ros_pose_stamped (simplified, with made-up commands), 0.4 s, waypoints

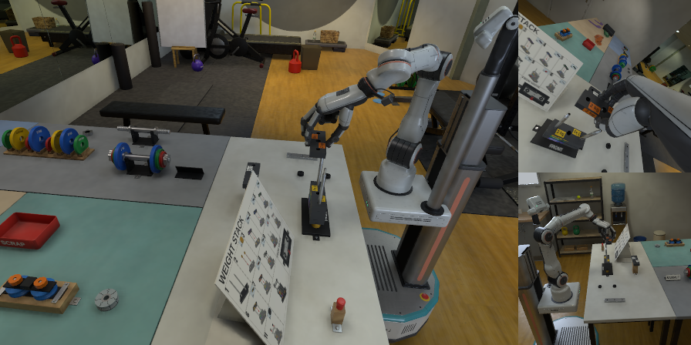R 437 292 320, 7 -6 -100, 99 -9 8, 44, tips 29 58 175, 42 122 180, 9 124 178, -14 53 83, -30 54 77. Base. Camera 580 1229 807, 6 -83 -56, -100 -9 3
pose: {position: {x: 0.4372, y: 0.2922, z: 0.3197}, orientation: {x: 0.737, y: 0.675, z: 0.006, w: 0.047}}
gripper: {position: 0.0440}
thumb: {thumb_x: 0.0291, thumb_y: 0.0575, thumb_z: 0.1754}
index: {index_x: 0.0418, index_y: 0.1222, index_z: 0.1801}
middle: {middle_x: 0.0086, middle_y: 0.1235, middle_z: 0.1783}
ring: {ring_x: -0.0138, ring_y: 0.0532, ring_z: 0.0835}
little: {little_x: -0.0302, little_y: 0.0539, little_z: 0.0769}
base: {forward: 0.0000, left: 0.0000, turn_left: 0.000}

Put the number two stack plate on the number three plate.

pose: {position: {x: 0.4289, y: 0.3078, z: 0.3194}, orientation: {x: 0.719, y: 0.694, z: 0.010, w: 0.045}}
gripper: {position: 0.0292}
thumb: {thumb_x: 0.0305, thumb_y: 0.0847, thumb_z: 0.1634}
index: {index_x: 0.0404, index_y: 0.1064, index_z: 0.1799}
middle: {middle_x: 0.0077, middle_y: 0.1089, middle_z: 0.1759}
ring: {ring_x: -0.0137, ring_y: 0.0543, ring_z: 0.0833}
little: {little_x: -0.0293, little_y: 0.0541, little_z: 0.0776}
base: {forward: 0.0000, left: 0.0001, turn_left: 0.000}
